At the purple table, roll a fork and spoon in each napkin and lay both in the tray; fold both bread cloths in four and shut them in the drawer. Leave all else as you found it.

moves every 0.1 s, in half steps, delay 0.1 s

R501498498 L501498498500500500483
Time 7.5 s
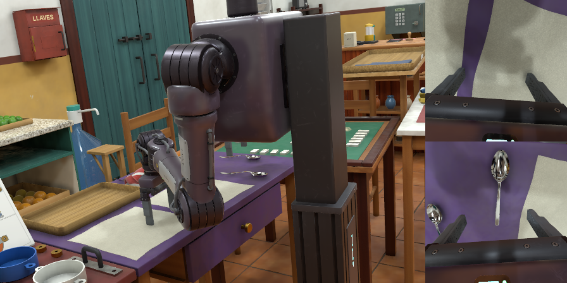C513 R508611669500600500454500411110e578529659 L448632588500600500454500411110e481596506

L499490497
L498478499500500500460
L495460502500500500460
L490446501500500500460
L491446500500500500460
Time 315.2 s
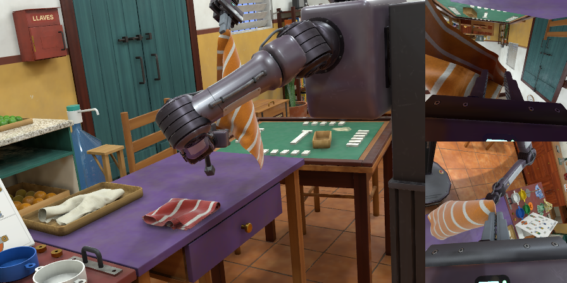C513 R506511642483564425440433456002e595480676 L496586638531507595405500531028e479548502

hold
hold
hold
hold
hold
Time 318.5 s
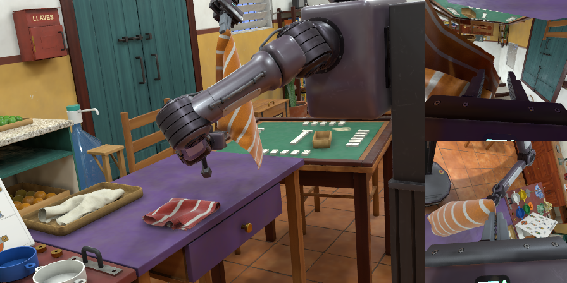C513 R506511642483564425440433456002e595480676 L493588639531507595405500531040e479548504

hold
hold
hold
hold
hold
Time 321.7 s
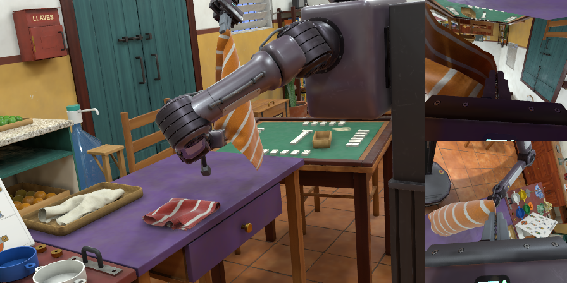C513 R506511642483565426440433456002e596480676 L493587640531508595405500531002e478547504

R514500507516494508500 L493480470482504509500
R518502508522492510500 L490474461478508509500
R521502512526490511500 L486470455473510510500
R521502514528490512500 L487470453471510511500
R520502515527490514500 L487470453473508512500
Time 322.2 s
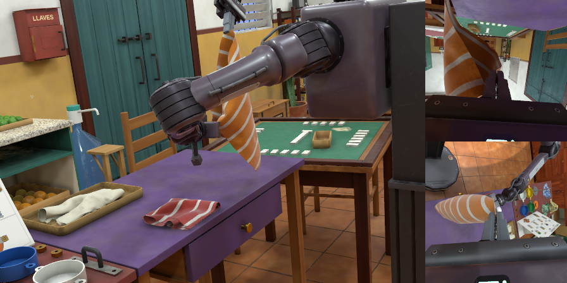C513 R509511645482575436448437442002e599474672 L490582632534526590407499536002e477537497

R520504515525490513500 L487470453473508512500e500452483
R522504516526488511500 L488470456473510512500e500452489
R523502514526488511500 L490470461473510512500
R521504512523484512500 L498472470479506512500
R519508511521480512500 L503470478485504512500
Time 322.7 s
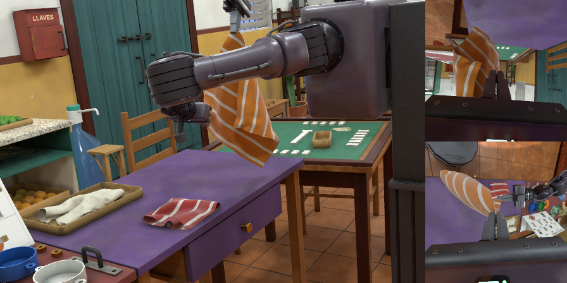C513 R515512650478587456464451421002e608468669 L486573618536554576410499544002e478523491

R520508509519478511500 L506472483489502513500
R522508510519478511500 L507472486489502513500
R522508510519478511500 L507472487487504512500
R522508510519478511500 L507472487487504512500
R519508511519478513500 L507472487489502513500
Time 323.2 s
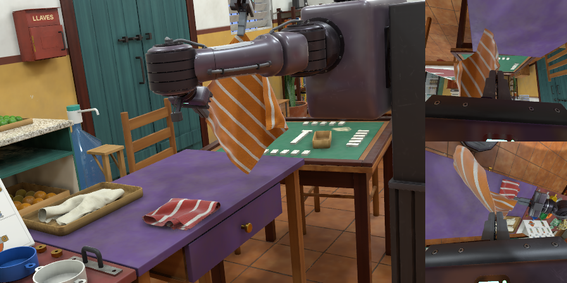C513 R520515653476592468487465407002e614467667 L486565614531567568412493547002e477517491

R519508511519478513500e527498497 L507472486489502513500
R520508509519478511500 L508472484489504513500
R521508507519478511500 L505472485489502513500
R520508509519480511500e517516512 L507472486487502512500
R519506511519480511500 L507472486487504512500
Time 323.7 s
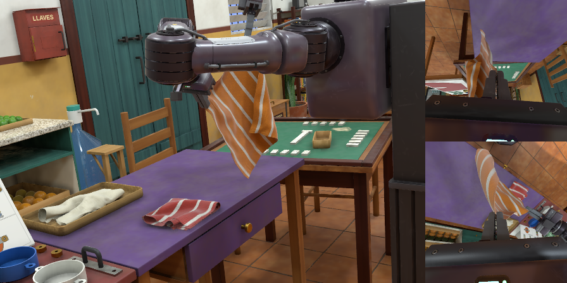C513 R525517655472594479508480402002e621467667 L487559610524576561414488549002e477513493

R519508511519478511500 L507472487489504513500
R518508508519478511500 L507472486489502513500
R518506508519478511500 L506470483488502515500
R519508507519478511500e520524515 L507472486487502514500
R521514507517476506500 L510474489487500512500e499462527
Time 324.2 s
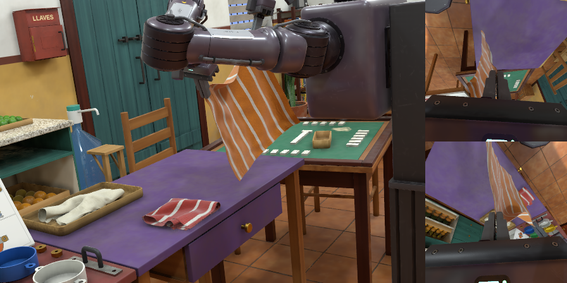C513 R529520658465593490530501405002e628471669 L488551606515585551417482553002e476506497

R522520510516476501500 L513476492488500515500e503456522
R523520508517476500500 L515476493488500515500e507450523
R524522504517474500500 L519476494488498515500e508448526
R525524502518474498500 L520476492488498515500e514444528
R524526504518474498500e503516510 L519476494488498515500e518442527
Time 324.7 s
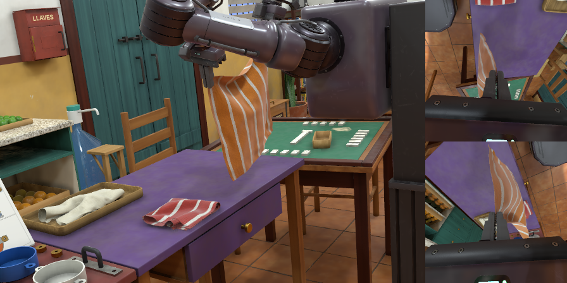C513 R535525661464593497551517416002e633476672 L492544604502591541419477555002e477494504

R521526505516474497500e501524515 L517476493488498517500e521440526
R521526505516474497500e504518512 L517478493488498517500e527442526
R521524505518476498500 L517478493488498515500e529444525
R520520503515478499500 L517478493491498514500e531448521
R516514501511482498500 L513482494494498511500e528458518
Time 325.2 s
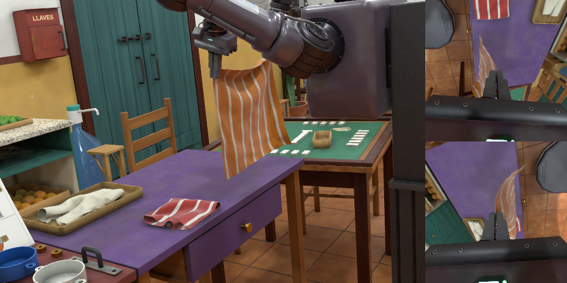C513 R541533663467594504571527435002e636481674 L496538603487594530422471556002e484478510

R511510500509488499500 L510488495495500507500e521472514
R504506499504494499500 L503494497497500503500e510486508
hold
hold
L501500496
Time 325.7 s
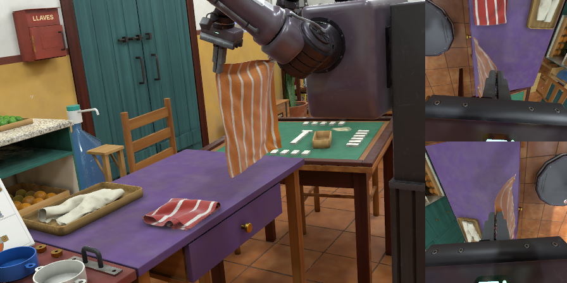C513 R543535664467594506577530444002e637482674 L498535602481595526423469556002e489471513

hold
hold
R500498494
R498498493 L502498494
hold
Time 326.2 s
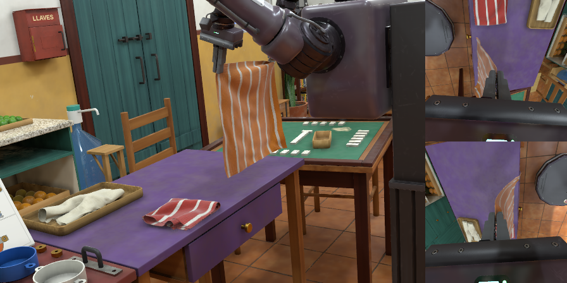C513 R543535663467594506577530444002e637482674 L498535602481595526423469556002e489471513

hold
hold
hold
hold
hold
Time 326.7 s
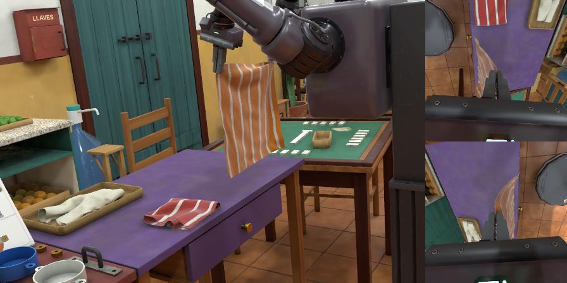C513 R543535663467594506577530444002e637482674 L498535602481595526423469556002e489471512

hold
hold
hold
hold
hold
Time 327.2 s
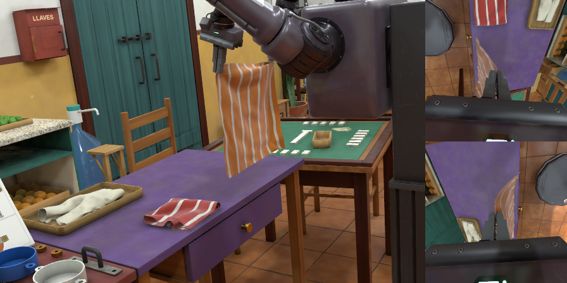C513 R543535663467594506577530444002e637482674 L498535602481595526423469556002e489471512

hold
hold
R506506496 L504508495
R511518493501500498500 L509520493501500498500e501500496
R515532493499500497500 L512534489499500497500e505498493
R518542490498500495500 L516542484499500496500e498506495
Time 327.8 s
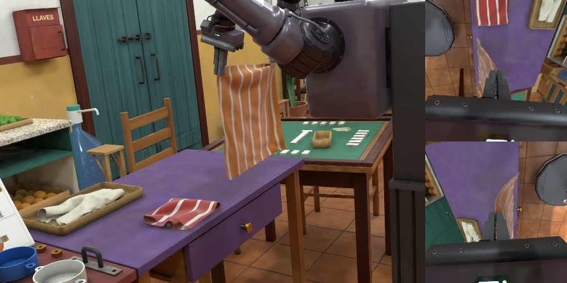C513 R544537662468594506577530444002e637483675 L499538601482595526423470556002e489471512

R523550489498500495500 L519548483498500495500e488514498
R523552489499500496500e500534517 L517552483498500495500e484518503
R520552490499500496500 L516554484498500495500e482520504
R517552493498500495500 L513554488498500495500e482520509
R510554495498500495500 L509554493498500495500e480520514
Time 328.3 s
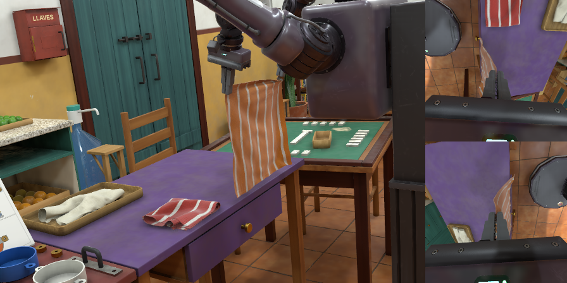C513 R549551660472596505578526443002e639491678 L503551597486596524422474557002e486474512

R503554497499500496500 L501554496498500495500e481518517
R494550504499500496500 L493550502e483520517
R483542511499500497500 L482542509499500497500e480528521
R470528519 L471530517
R464520525 L462522525
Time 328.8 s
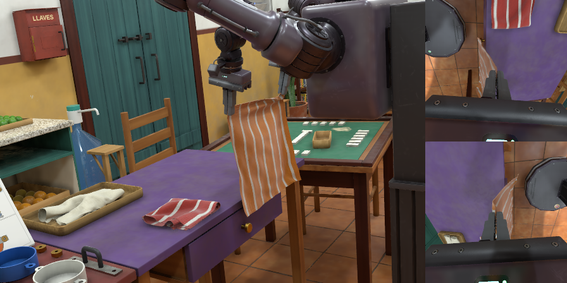C513 R548566661476597502579521443002e636493680 L502566598490597522421479557002e481480516

R458518528 L458518528
R458516530 L456516529
R458516530e454502509 L456516529
R458516530e454506509 L456516529
R458516530500500500500 L457516527
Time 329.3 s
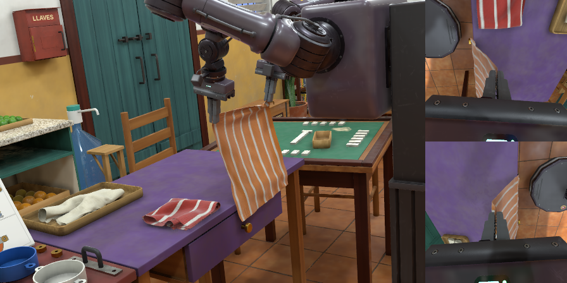C513 R537571670476597502579521443002e625491683 L491572607491597522421480558002e479484522

R456516529e453506507 L457516527
R457516527e451516508 L457518527
R458516528e454510505 L456518529
R458516530 L456516529
R458516530 L458516528
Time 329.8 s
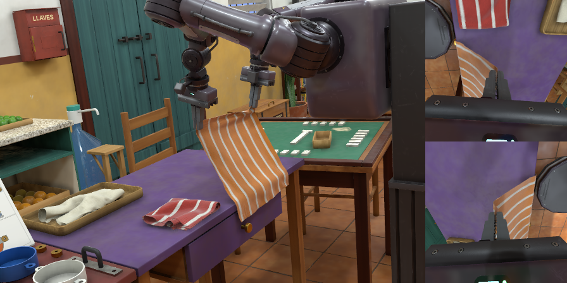C513 R523577680476597502579520443002e611494685 L477577617491597522421480558002e477488531

R458518530 L458516528501500503500e501510534
R458516530502500501500 L456516529e502510537
R458514530503500503500 L456516529501500503500e500514536
R458516530503500503500 L456516529503500503500e500516536
R458516528503500503500 L457516525
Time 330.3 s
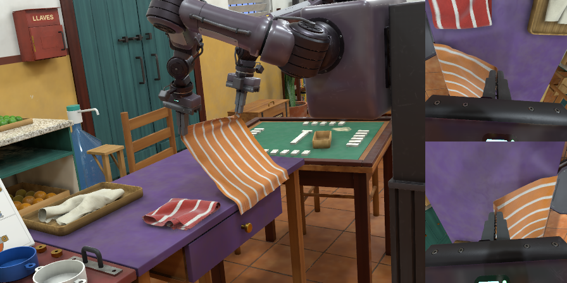C513 R512582688475597502579521443002e601495684 L466582625490597522421479558002e477491538

R461512527503500503500 L462512525503500503500
R470508519 L470508519
R481506512 L481506512501500503500
L492502504
R500498500
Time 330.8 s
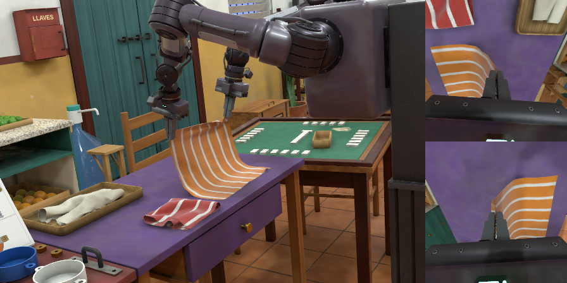C513 R502586695474596503579524443002e593497683 L456586632488596524422476557002e477494544

R503496497502500501500
L501498496
hold
hold
hold
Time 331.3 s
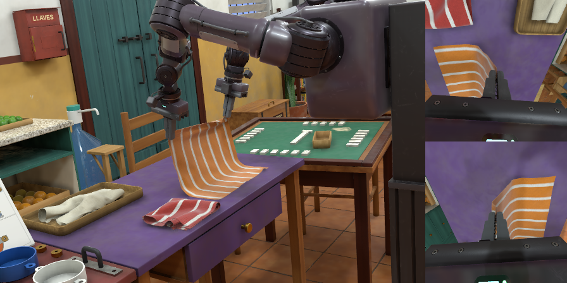C513 R502586695473596504579524443002e593497683 L456586632488596524422476557002e477494544

R500500500
hold
hold
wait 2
L501500498
R497504501501500503500 L497506501501500503500
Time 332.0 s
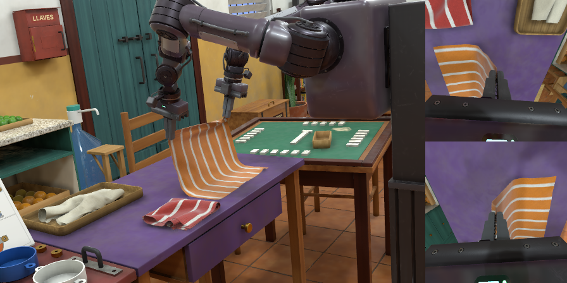C513 R502586695473596504579524443002e592497683 L456586632488596524422476557002e477494544

R493512508 L494512504502500505500
R487522514503500503500 L488522509504500506500
R479530518506502506500 L485530512504500506500
R474534519507502509500e473520497 L483534513506500508500
R476534519507500509500e480518497 L485534514506500508500
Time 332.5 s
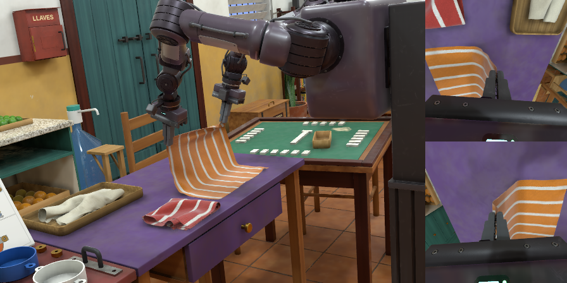C513 R497592699469595507577529444002e590500683 L453592635484595527423471556002e477497546

R490532511507500509500 L495532507506498508500
R506526502509500510500 L510528497507498511500
R522522491509500510500 L524522485508500513500
R533518480511502512500e543528517 L533518478508500513500e488520479
R538518477511502512500e549532517 L536518475508498513500e488522479
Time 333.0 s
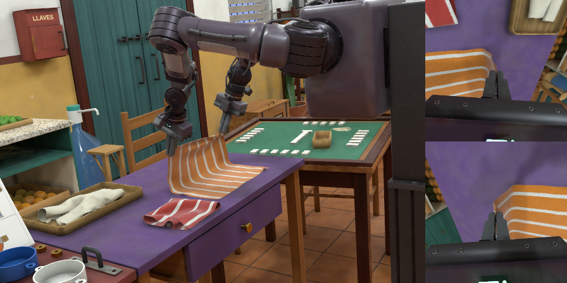C513 R498600700461591514574540446002e592505685 L455600635474591533426460554002e475502546

R538520477509500510500e546530514 L538518475506498513500
R538520477509500510500e543528511 L538518477507500511500
R538520475507500509500e540522508 L538522475505500510500
R538520475507500509500e539518505 L541522474505500510500
R538520475507502509500 L540520476507500511500
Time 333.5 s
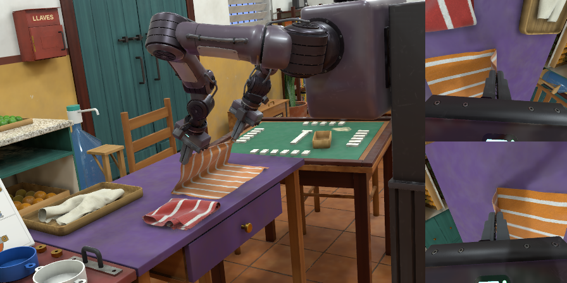C513 R508606694453585522569552450002e607512689 L465606629464585538431448550002e473505541

R538520475507502509500 L538520477507498511500
R538522475508500507500e533526503 L536522475505498510500
R536524476508500507500e534532499 L534526476506500508500e495530502
R531530477507500509500e527530501 L533530480506500508500e492544497
R529532478506500508500e524530498 L531532479504498508500e494544504
